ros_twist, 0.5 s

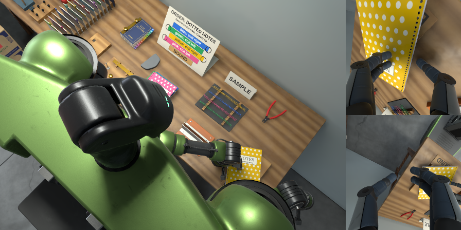R 353 -422 155, 0 0 -100, -57 82 0, 29, tips 0 -24 145, 12 23 147, -12 23 147. L 355 -170 34, 26 -39 -89, -49 73 -46, 53, tips 0 37 146, 12 -33 146, -12 -33 147. Base. Camera 14 -131 1336, 26 23 -94, 65 -76 -1

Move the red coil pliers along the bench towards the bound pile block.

right_twist: {linear: {x: -0.001, y: 0.001, z: 0.001}, angular: {x: 0.00, y: 0.00, z: 0.00}}
right_gripper: {position: 0.029}
right_thumb: {thumb_x: 0.000, thumb_y: 0.000, thumb_z: 0.000}
right_index: {index_x: 0.000, index_y: 0.000, index_z: 0.000}
right_middle: {middle_x: 0.000, middle_y: 0.000, middle_z: 0.000}
left_twist: {linear: {x: -0.004, y: 0.004, z: 0.019}, angular: {x: 0.00, y: 0.00, z: 0.00}}
left_gripper: {position: 0.050}
left_thumb: {thumb_x: 0.000, thumb_y: -0.009, thumb_z: 0.000}
left_index: {index_x: 0.000, index_y: 0.000, index_z: 0.000}
left_middle: {middle_x: 0.000, middle_y: 0.000, middle_z: 0.000}
cmd_vel: {linear: {x: 0.000, y: 0.000}, angular: {z: 0.000}}
